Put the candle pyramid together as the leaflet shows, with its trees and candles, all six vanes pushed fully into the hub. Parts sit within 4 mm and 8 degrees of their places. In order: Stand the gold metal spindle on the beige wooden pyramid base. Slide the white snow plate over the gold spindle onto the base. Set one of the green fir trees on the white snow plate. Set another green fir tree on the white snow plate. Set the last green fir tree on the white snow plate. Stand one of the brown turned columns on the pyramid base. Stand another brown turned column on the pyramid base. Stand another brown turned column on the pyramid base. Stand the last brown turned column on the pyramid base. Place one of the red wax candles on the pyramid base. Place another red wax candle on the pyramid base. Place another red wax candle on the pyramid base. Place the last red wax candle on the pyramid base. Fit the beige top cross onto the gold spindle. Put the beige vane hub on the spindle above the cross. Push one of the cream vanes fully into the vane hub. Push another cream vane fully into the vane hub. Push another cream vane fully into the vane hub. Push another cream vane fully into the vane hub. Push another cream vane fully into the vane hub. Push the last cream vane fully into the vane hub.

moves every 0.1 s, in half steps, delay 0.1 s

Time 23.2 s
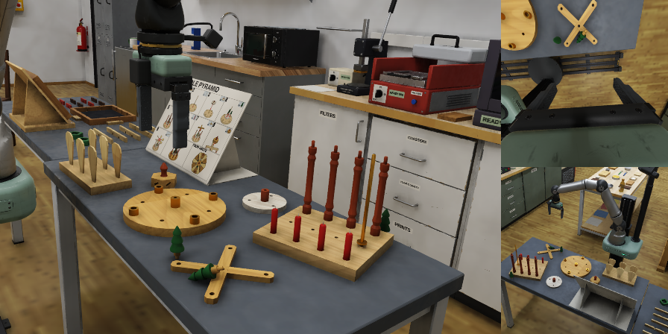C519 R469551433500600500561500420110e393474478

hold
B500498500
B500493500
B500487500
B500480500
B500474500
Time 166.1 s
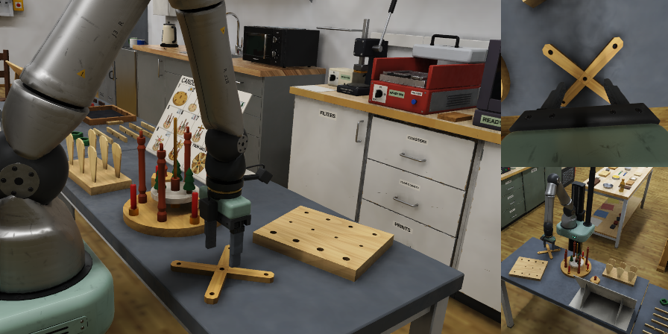C519 R494615456500600501560501420075e470474425

hold
hold
R500520500
R500538498
R502544500498498500500
R502540500
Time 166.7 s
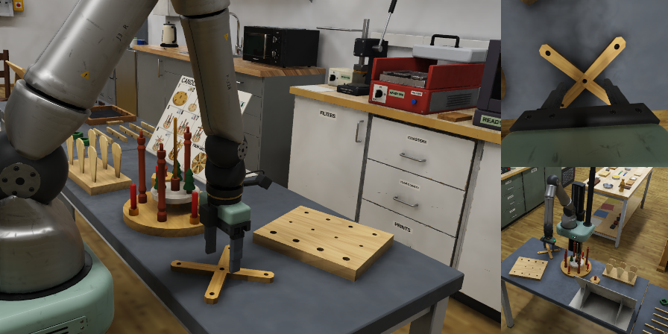C519 R494620455500600500560501420075e474478430

R500524500
hold
hold
hold
R500500500500500500460
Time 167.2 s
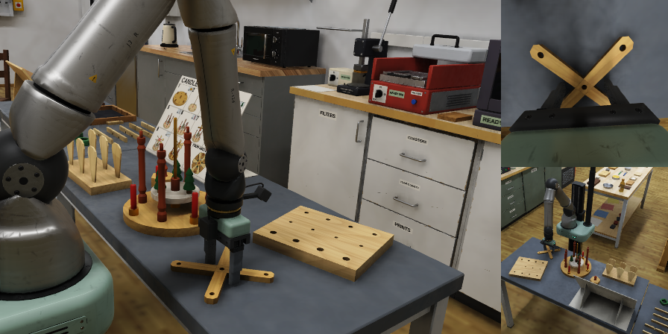C519 R494624456500600500561500421075e476480432

R500500500500500500460
R500500500500500500460
R500500500500500500490
R500500500500500500490
R500500500500500500490
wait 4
R498478504
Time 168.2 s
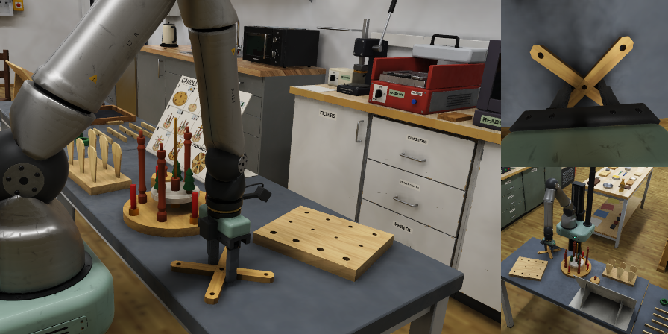C519 R494624455500600500561500421053e476480432

R497454510e474472465
R491430519500502500500
R486414531
R478406543
R475408549500502500500
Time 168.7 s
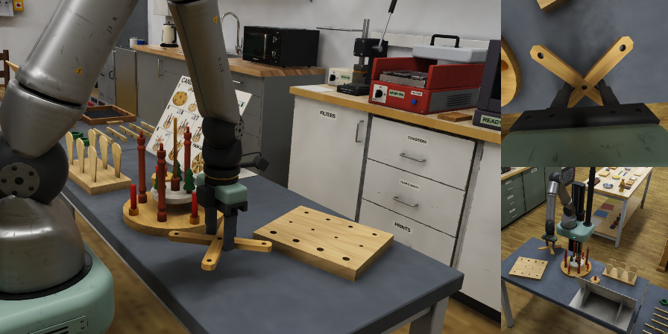C519 R491605462500600500560500420053e462470423

R473410554
R471412556500502502500
R471416560
R469420564
R468422566500502500500
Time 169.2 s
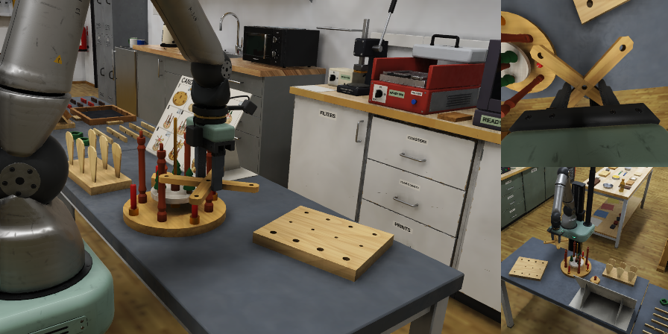C519 R483581478500600500559500419053e445464420

R466426568
R464432574502502500500
R462436576
R460442580500502502500
R459448584
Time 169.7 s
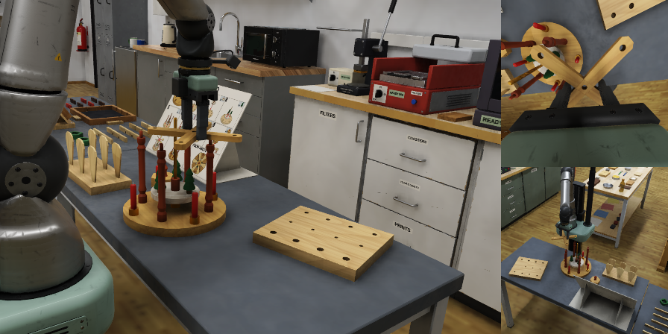C519 R474563496500600500557500418053e441464421

R457460589500502500500
R455472591
R459492586500502500500e539524554
R464510574
R476520545
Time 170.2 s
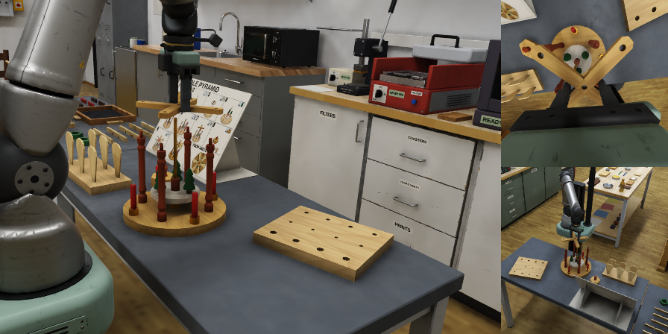C519 R461557522500600499556500417053e451470437

R489522519502500500500
hold
R500504500
hold
hold
